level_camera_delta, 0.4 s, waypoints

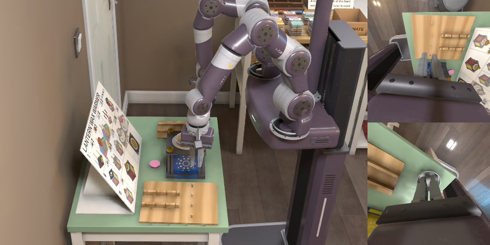R 96 1189 1789, 1 100 0, 72 0 69, 12. L 55 1029 1297, 0 100 1, -98 0 19, 13. Base. Camera 1213, 1 56 83, 100 -1 0

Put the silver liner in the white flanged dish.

R500504500500501500513 L500500500 B500500500
